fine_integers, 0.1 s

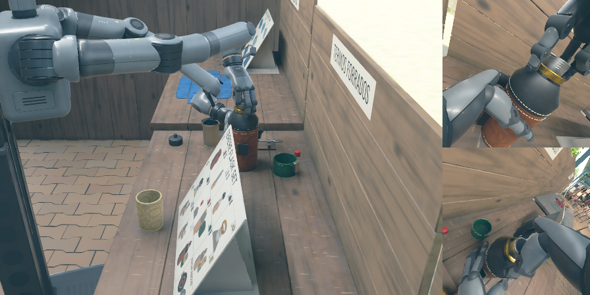R 651 -57 211, -1 3 -100, 5 -100 -3, 66, tips 16 5 123, 27 87 124, 6 88 124, -13 42 60. L 653 -49 113, -10 -93 -36, -99 11 0, 96, tips 17 13 122, 29 -105 124, 6 -99 125, -17 -96 122. Base. Camera 175 -1299 750, 27 85 -46, 95 -31 -1
65105,-5678,21051,-31135,-752,150,6592,1647,479,12325,2720,8664,12429,560,8777,12437,-1341,4212,6049,65303,-4892,11264,13812,-15404,9419,9600,1671,1316,12174,2895,-10489,12381,560,-9946,12548,-1702,-9644,12177,0,0,0

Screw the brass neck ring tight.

65127,-5673,21129,-31119,-1295,162,6380,1695,643,12326,2701,8656,12434,560,8683,12438,-1341,4112,6549,65219,-4918,11232,13828,-15421,9363,8356,1939,-2126,12654,2996,-9005,12775,460,-8791,12583,-1911,-9341,12166,8,1,2
